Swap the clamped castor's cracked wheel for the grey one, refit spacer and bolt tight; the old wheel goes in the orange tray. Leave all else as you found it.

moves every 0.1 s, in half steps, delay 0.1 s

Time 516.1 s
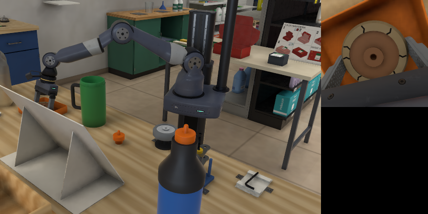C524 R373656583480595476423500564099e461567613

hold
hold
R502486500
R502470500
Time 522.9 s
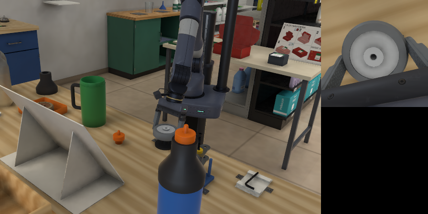C524 R513646522481595476423500563099e535522585

R502474500
R518480493
R547490480
R573496468
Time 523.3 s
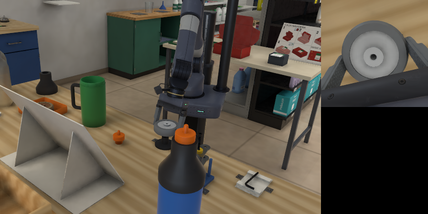C524 R514641521481595476423500564099e536520588

R590500460
R598502457
R600502457498498500500
R600504457
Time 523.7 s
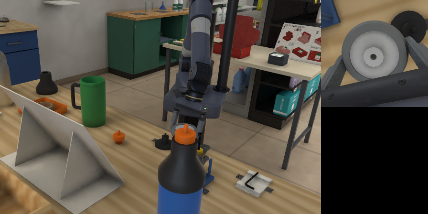C524 R533641513480595477423499564099e544522583

R600506457
R586508460
R564508463
R535504470
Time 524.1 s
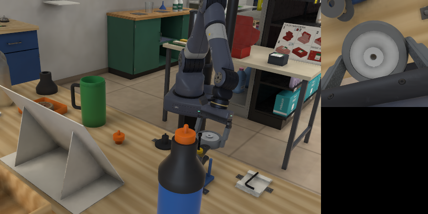C524 R554643503480595476422499563099e554527576

R507502480
R493498486
R492498492
hold
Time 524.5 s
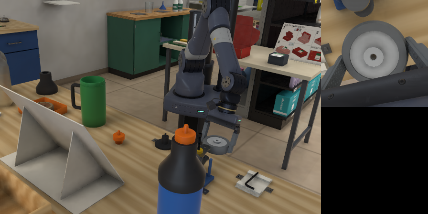C524 R558644497480595476422500563099e556530572

R496496502
hold
hold
hold
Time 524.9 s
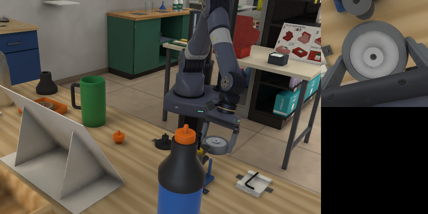C524 R557644497480595476422500563099e556531572

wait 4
R485496489
R475496475
R468496468
R472498467
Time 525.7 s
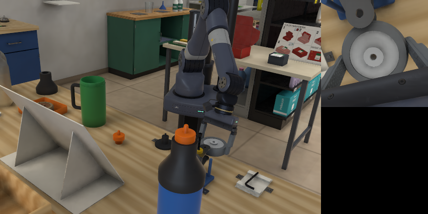C524 R554644493480595476422500563099e555532571

R477498473
R483496483
R490496492
hold
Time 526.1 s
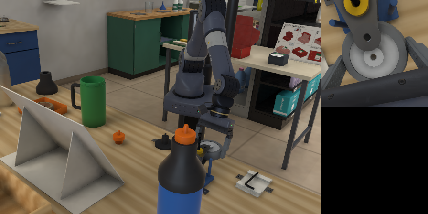C524 R549644488480595476422500563099e552534567

hold
hold
R490496491
R481496479
R479498477
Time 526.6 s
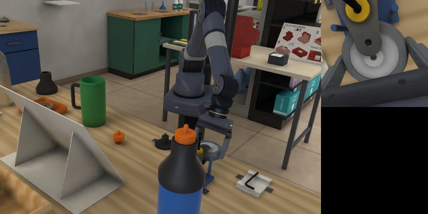C524 R548644486480595476422500563099e552535567

R485498483
R492498492
R496498498
hold
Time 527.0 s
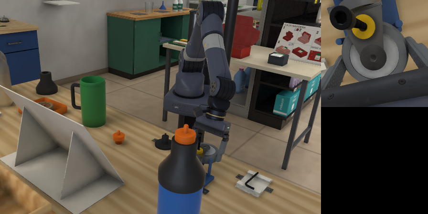C524 R545644483480595476422500563099e550537564

hold
R498498502500500500511
hold
hold
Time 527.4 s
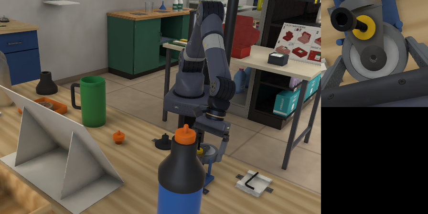C524 R545644482480595476422500563106e550537564

hold
R500496504
R504478508
R509456514502500498500
R511434517511500489500
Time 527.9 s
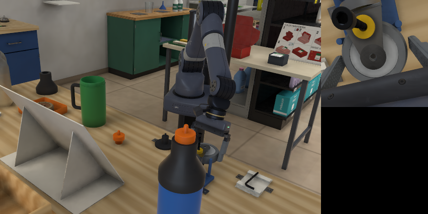C524 R545643483480595476422500563110e550536565

R511422517519500483500
R509430516521500483500
R507446512519500485500
R502470508511498489500
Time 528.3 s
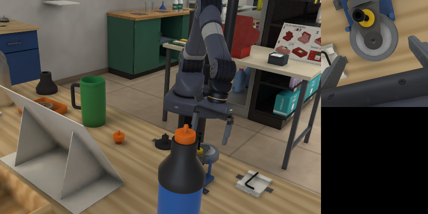C524 R548628486489599487422500563110e549532570

hold
R500498502500500500500
hold
hold
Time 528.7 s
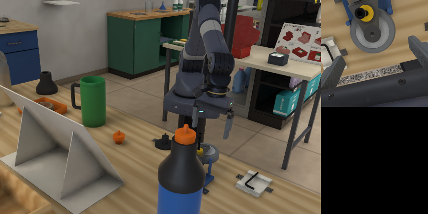C524 R548624487494599492422500563110e548532570

R498490502504480498460
R498478500508456498460
R498468500512432495460
R496462500514416495460
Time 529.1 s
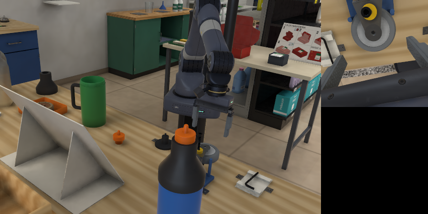C524 R548622487496600494413499549100e547532569

R492470496510404496460
R490484491504396498460
R487492489500396500460
R487492489500396500460
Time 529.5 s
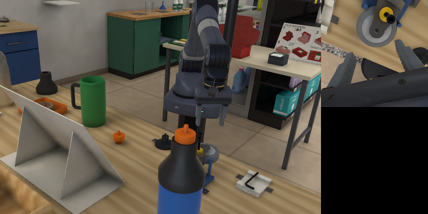C524 R547617485500600500402500482064e545534567

R487492487500396500500
R487494487500396500500
R487496489498396500500
R487496489498396500500
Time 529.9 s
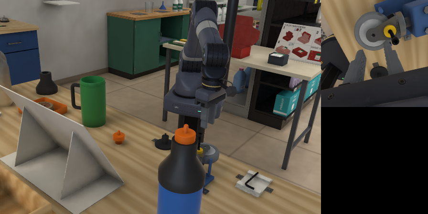C524 R545615482500600501443501418028e544537564

R487500489500396500500
R487502489500396500500
R490502491498396500500
R490502491498396500500
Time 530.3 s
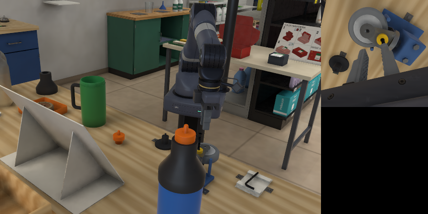C524 R542616479500600500518500402024e543539562

R487502489500398500500
R487502489500402500500
R492502492498418500500
R494500496498438500500
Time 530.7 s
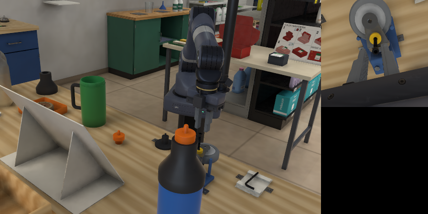C524 R540616476500600500581500441024e542542559

R496498498500460500500
R496500498500478500500
R498500500500490500500
R498498502500494500500
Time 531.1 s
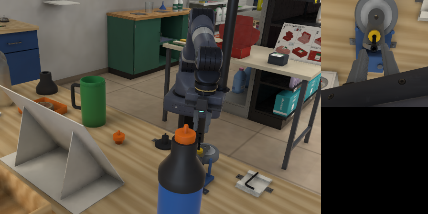C524 R539617475500600500596500472024e542543559

hold
hold
R498516504
R498532504
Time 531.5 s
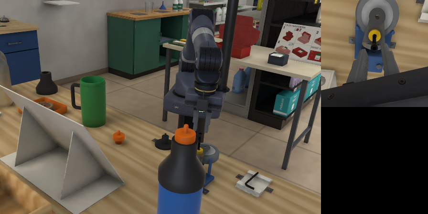C524 R539617475500600500597500474024e542543558

R498524504
R500506504
R500498502
hold
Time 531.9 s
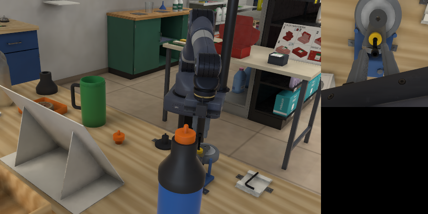C524 R539622475500600500597500474024e542544558

R498500502500500500476
hold
hold
hold
